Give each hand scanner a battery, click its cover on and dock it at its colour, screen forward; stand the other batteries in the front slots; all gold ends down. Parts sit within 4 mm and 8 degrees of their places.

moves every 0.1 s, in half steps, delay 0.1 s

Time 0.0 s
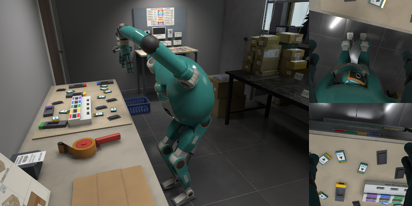C522 R437594688501600500542500409126t500425646i512574647m488574647e485554741 L454582599500600500458500591126t500575645i512426647m488426647e494539538

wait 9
R498500502500498500500t500501500i500499500m500499500 Lt500499500i500501500m500501500
R489496507500492500500t500509500i500491500m500491500 Lt500491500i500509500m500509500
R476492514500482500500t500512500i500488500m500488500 Lt500488500i500512500m500512500
R457488523500468500500t500511500i500489500m500489500 Lt500489500i500511500m500511500
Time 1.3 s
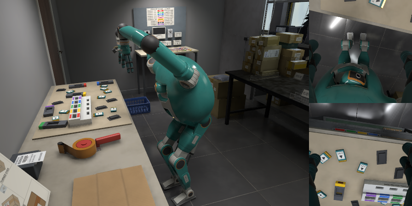C522 R433593691501600500550500414112t500435646i512564647m488564647e484555741 L454582599500600500458500591112t500565646i512436647m488436647e494539538

R438486533500454500500t500508499i500490499m500490499 Lt500492500i500511500m500511500
R427488542500444500500t500507500i500489500m500489500e460510494 Lt500493500i500511500m500511500
R423494546502440500500t500506500i500489500m500489500e469498489 Lt500494500i500511500m500511500
R423502546502438502500t500506500i500488500m500488500e471494485 Lt500494500i500511500m500511500
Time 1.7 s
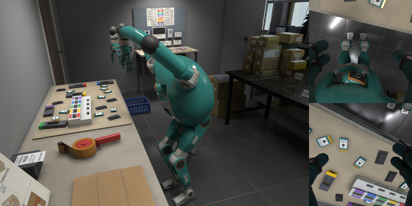C522 R420591698502600500578499437093t500442646i512553647m488553647e476557740 L454582599500600500458500591093t500558646i512447647m488447647e494539538

R425510542500438502500t500507499i500489496m500489496e469498485 Lt500494500i500511500m500511500
R434528537500438502500t500508500i500489492m500489492e471510493 Lt500493500i500511500m500511500
R444548530502438502500t500508500i500487485m500487485 Lt500492500i500511500m500511500
R457568523502438502500t500509497i500489487m500489487 Lt500491500i500512500m500512500
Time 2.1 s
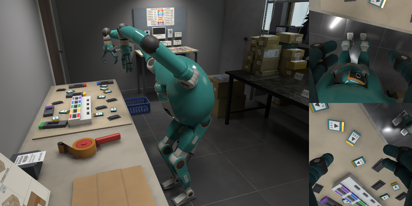C522 R405597707501600500598499478069t500451646i512537639m488537639e469559739 L454582599500600500458500591073t500550646i512460647m488460647e494539538

R466580520502438502500t500509493i500496493m500496493 Lt500491500i500512500m500512500
R470584517500438502500t500509490i500497497m500497497 Lt500491500i500506500m500506500
R470586517500438502500t500512487 Lt500491500i500506500m500506500
R468588517500438502500t500513494i500496498m500496498 Lt500489500
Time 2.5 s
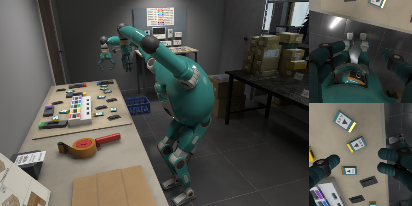C522 R397617711501600500596500529047t500466633i512530631m488530631e467562739 L454582599500600500458500591050t500538646i512470647m488470647e494539538

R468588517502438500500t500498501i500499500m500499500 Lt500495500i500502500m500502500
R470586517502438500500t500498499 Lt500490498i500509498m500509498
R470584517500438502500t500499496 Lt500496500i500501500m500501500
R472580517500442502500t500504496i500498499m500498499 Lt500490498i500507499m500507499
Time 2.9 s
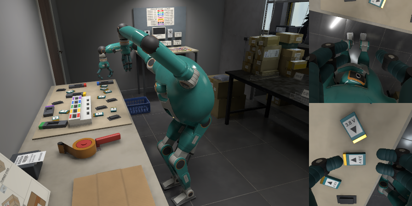C522 R391636715500600500573500569045t500467631i512530631m488530631e461567739 L454582599500600500458500591036t500529645i512476646m488476646e494539538

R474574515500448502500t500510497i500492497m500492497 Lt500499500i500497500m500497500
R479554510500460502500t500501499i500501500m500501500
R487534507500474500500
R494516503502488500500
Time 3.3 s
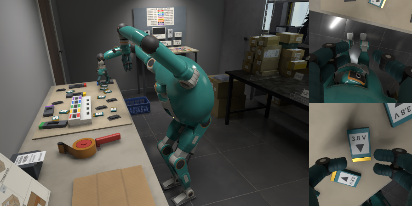C522 R387646717501600500553500585042t500470629i512529630m488529630e457573738 L454582599500600500458500591037t500528645i512473646m488473646e494539538

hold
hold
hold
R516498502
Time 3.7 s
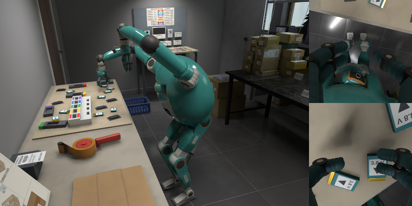C522 R387646717500600500552500585044t500469629i512530631m488530631e456573738 L454582599500600500458500591038t500528645i512473646m488473646e494539538

R532498503
R540496504500498500500
R536498504
R522500502
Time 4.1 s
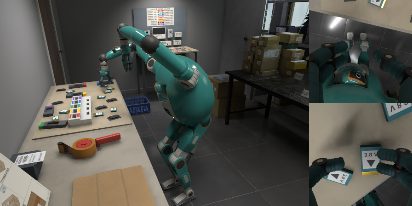C522 R395646718500600501551500586044t500469629i512530631m488530631e462567739 L454582599500600500458500591038t500528645i512473646m488473646e494539538

hold
hold
hold
R506500501
R512500501
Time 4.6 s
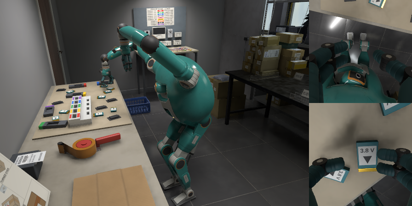C522 R395646718500600500551500586044t500469629i512530631m488530631e463566739 L454582599500600500458500591038t500528645i512473646m488473646e494539538

R518500502
R520502502498502500500
R520510502
R514518502
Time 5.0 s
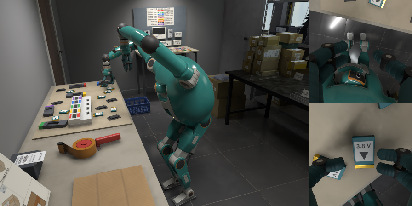C522 R399647718500600500552500585044t500469629i512530631m488530631e466563739 L454582599500600500458500591038t500528645i512473646m488473646e494539538

R508528501
R502534500
R500530500
R500522500t500505500i500496500m500496500
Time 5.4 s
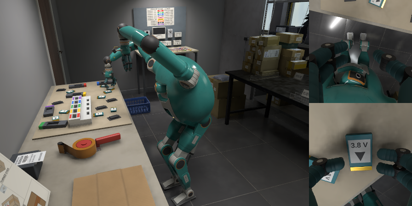C522 R400653719500600500552500585044t500469629i512530631m488530631e465564739 L454582599500600500458500591038t500528645i512473646m488473646e494539538

R500512500t500506500i500495500m500495500
Ri500495500m500495500
Rt500503500i500495500m500495500
R500500500t500497500i500495500m500495500
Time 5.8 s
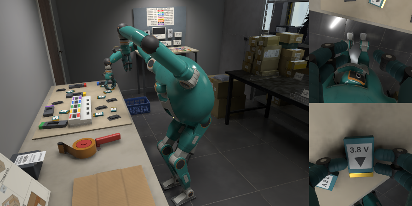C522 R400655719500600500552500585033t500474630i512524631m488524631e464564739 L454582599500600500458500591038t500528645i512473646m488473646e494539538

Rt500497500i500499500m500499500
Rt500500499
Rt500503499i500499499m500499499
Rt500505499i500497499m500497499
Rt500505499i500496499m500496499
Rt500505498i500496499m500496499
Rt500506498i500495499m500495499
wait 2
R500494502500498500500
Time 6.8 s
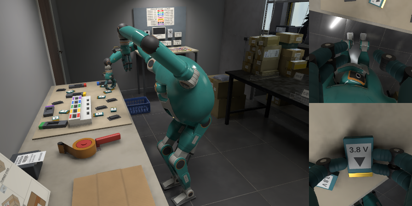C522 R400655719500600500552500585032t500473630i512523631m488523631e464564739 L454582599500600500458500591038t500528645i512473646m488473646e494539538

R495484508500494500500
R485466525500486500500
R477454546500474500500
R462454572502460500500
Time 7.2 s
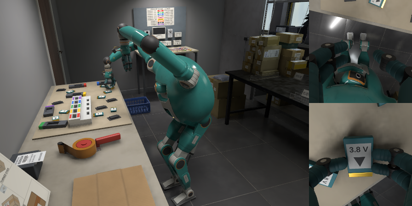C522 R397648724500600499542500591032t500474630i512523631m488523631e465563739 L454582599500600500458500591038t500528645i512473646m488473646e494539538

R452462591502450500500
R445480603502444500500
R444496609502442500500
R447506603502446500500
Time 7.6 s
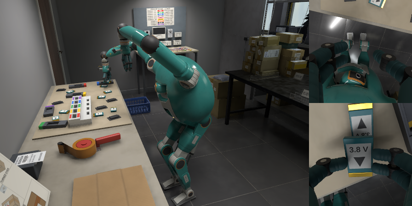C522 R388643742500600500509500600032t500474630i512523631m488523631e459571739 L454582599500600500458500591038t500528645i512473646m488473646e494539538

R452510591502452500500
R463512566502464500500
R477512542502476500500
R490506519
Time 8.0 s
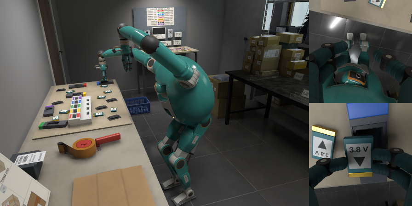C522 R379645760501600499477501597032t500474630i512523631m488523631e449584736 L454582599500600500458500591038t500528645i512473646m488473646e494539538

R497502506
hold
hold
R500500502
R500500504500498502500
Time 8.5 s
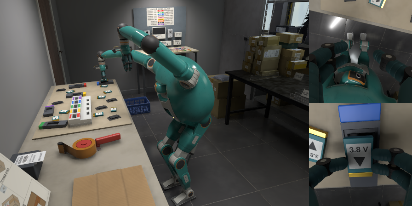C522 R378646761500600500476500597032t500474630i512523631m488523631e448584735 L454582599500600500458500591038t500528645i512473646m488473646e494539538

R502500504
R502502504
R500512502
R500522500
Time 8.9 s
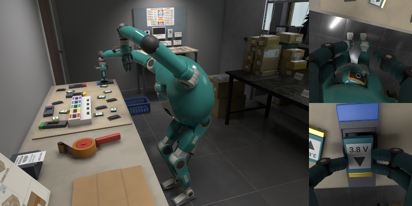C522 R379646762499600500475500597032t500474630i512523631m488523631e448585736 L454582599500600500458500591038t500528645i512473646m488473646e494539538

R500522500
R500518500t500505498i500497499m500497499
R500510500t500502499i500499499m500499499
R500504500t500499500i500501500m500501500
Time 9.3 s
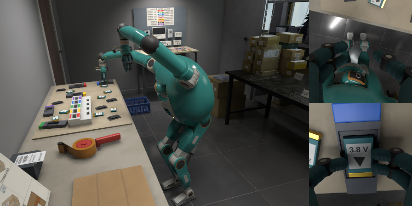C522 R379651762500600500475500597032t500474630i512523631m488523631e448586736 L454582599500600500458500591038t500528645i512473646m488473646e494539538

R500502500t500497500i500502500m500502500
Rt500496500i500504500m500504500
Rt500498500
hold
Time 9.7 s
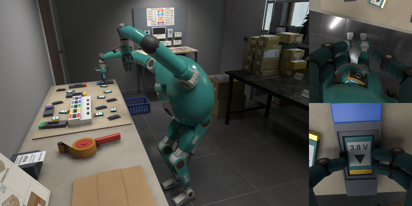C522 R379651762499600500475500597038t500471630i512526631m488526631e448586736 L454582599500600500458500591038t500528645i512473646m488473646e494539538

R500498500t500501500
R503492492
R506484481500498500500i500501500m500501500
R515476453500496500500
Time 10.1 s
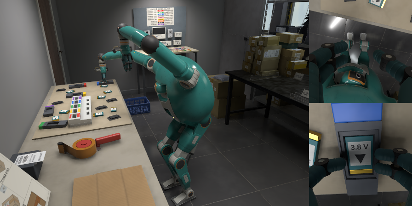C522 R379649760499600500474500597039t500471630i512527631m488527631e450584737 L454582599500600500458500591038t500528645i512473646m488473646e494539538

R526472424500494500500
R535474399500494500500
R539480382498492500500
R542490372498492500500e532462505
